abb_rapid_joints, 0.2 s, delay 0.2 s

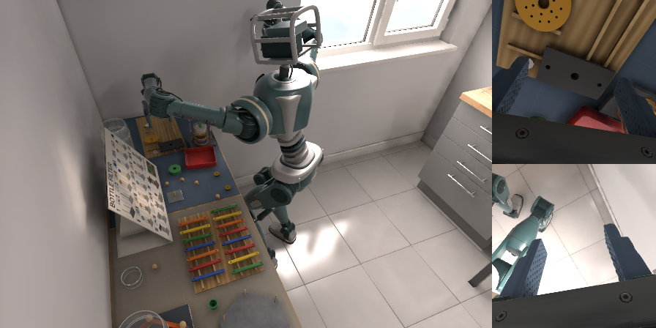R joints 118 72 -68 121 -57 115 20, 301 -288 340, 14 11 -98, 64 -77 0, 60. L joints 108 37 -117 78 -71 84 13, 528 252 118, -10 4 -99, -39 -92 0, 88. Torso joints 332. Base. Camera -477 996 979, 41 -60 -69, -82 -57 2
T_ROB_R: MoveAbsJ [117.7,72.0,-68.2,120.8,-57.0,114.7,20.5], vmax, fine, tool0;
T_ROB_R: g_MoveTo 59.7;
T_ROB_L: MoveAbsJ [108.4,36.9,-117.0,78.1,-70.7,84.1,12.9], vmax, fine, tool0;
T_ROB_L: g_MoveTo 87.9;
Set_torso [332.1];
Set_base [0.0,0.0,0.0];

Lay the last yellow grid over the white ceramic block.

T_ROB_R: MoveAbsJ [117.7,72.0,-68.2,120.9,-56.9,114.7,20.5], vmax, fine, tool0;
T_ROB_L: MoveAbsJ [98.6,29.6,-116.5,56.7,-72.3,83.0,-7.9], vmax, fine, tool0;
